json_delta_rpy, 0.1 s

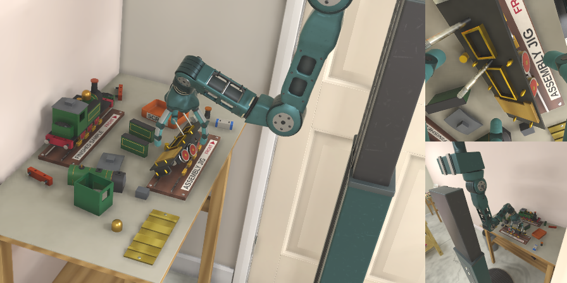R 405 -74 90, -1 -1 -100, -46 89 0, 131, tips 0 -75 153, 62 36 152, -64 37 153. Base. Camera 40 1400 1013, 15 -84 -52, -96 -25 12

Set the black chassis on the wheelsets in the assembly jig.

{"arm": {"position": {"x": 3.7, "y": -0.2, "z": -1.2}, "rotation": {"roll": -0.3, "pitch": 4.0, "yaw": -0.8}}}
